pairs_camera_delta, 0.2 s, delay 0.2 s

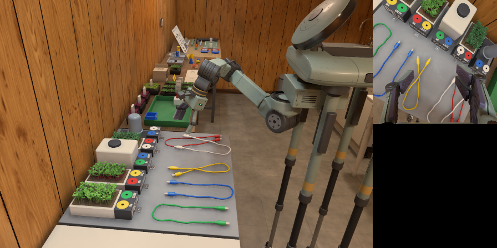R -13 -1 1173, -40 81 42, -44 -58 69, 88. Base. Camera 751, 2 -89 -45

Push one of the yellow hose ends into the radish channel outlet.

position x=-5 y=+34 z=+12 rotation rx=+14.0 ry=-33.8 rz=-20.0 grip=-54 | base forward=+0 left=+0 turn_left=+0.0
